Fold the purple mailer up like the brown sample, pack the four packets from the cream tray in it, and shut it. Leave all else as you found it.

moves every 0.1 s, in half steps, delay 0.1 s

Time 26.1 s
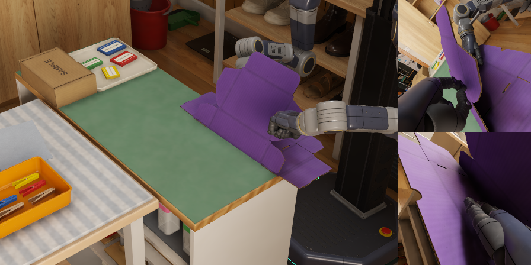C536 R537785652496597475487475404029t555604574i527643598m504654601r482644598l460623585e586779739 L556753588477596512544521413000t533422595i530392622m506460564r490463559l478463554e639738586

Rm500486513 L484488444501482488500i500499500
Rr501496504 L483488438499482489500i500498500
Ri499494506 L484494434499484489500i500498500e474452487
Rm499486514r501497504 L486502434497486489500i499498499
L489518433497486489500
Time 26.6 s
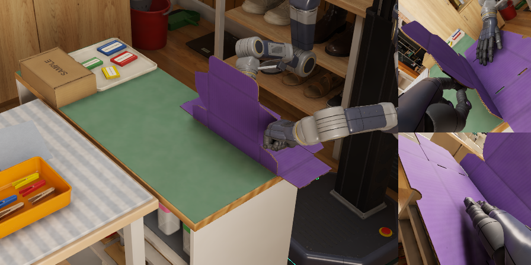C536 R537785652496597475487475404029t555604574i527643598m505654601r482644598l460623585e586778739 L551750570486598511562517424000t533422595i530391622m506460564r490463559l478463554e630724582

Ri499495505r501497504 L489538431495486486500
Rr500498502 L494534451
Rr500497503 L497512481497496497500
hold
Rm499485515r500497502
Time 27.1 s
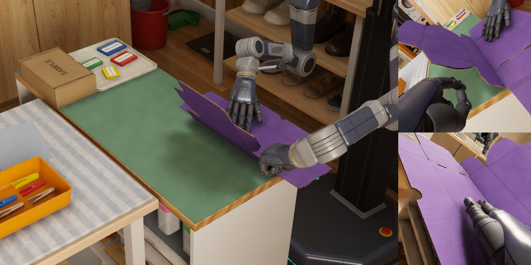C536 R537785652496597475487475404030t555604574i527643597m505655601r482645598l460623585e586778739 L550757557493599508569511429000t533422595i529390621m506460564r490463559l478463554e623719583

hold
Rr501497503 L499502502
Rm499483515r501496504 L500512508
Rr501497504 L503542521500498500500
Rr501496504 L509562536500494500500
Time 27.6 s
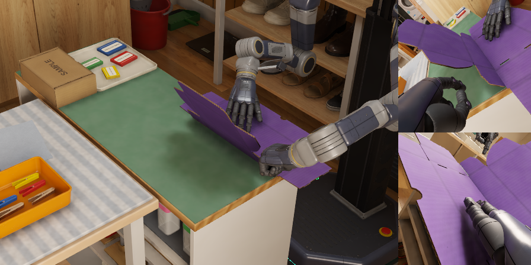C536 R537785652496597475487475404030t555604574i527643597m504655601r482645597l460623585e586778739 L550757558493599507569510429000t533422595i529390621m506460564r490463559l478463554e624720583

Rr501497504 L515552539
Ri499495505 L521530537e546540506
Rm499484515 L528514536500498500500e547532504
Ri499496505m499483516 L530506535e546530508
Ri499495505 L533500533502498501500e543526509
